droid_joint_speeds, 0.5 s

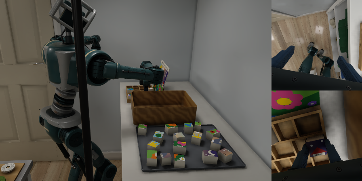R joints 77 31 -86 87 -101 86 96, 505 -135 49, 1 0 -100, -65 -76 -1, 41. L joints 101 65 -91 121 -81 95 -99, 379 263 191, 0 0 -100, 42 -91 0, 110. Torso joints 403. Base. Camera -568 -1120 630, 66 67 -35, 71 -70 1

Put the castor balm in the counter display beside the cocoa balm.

[0.00, 0.00, 0.00, 0.00, 0.00, 0.00, 0.00, 0.49, 0.00, 0.00, 0.00, 0.00, 0.00, 0.00, 0.00, 0.00, 0.000, 0.000, 0.000, 0.000]
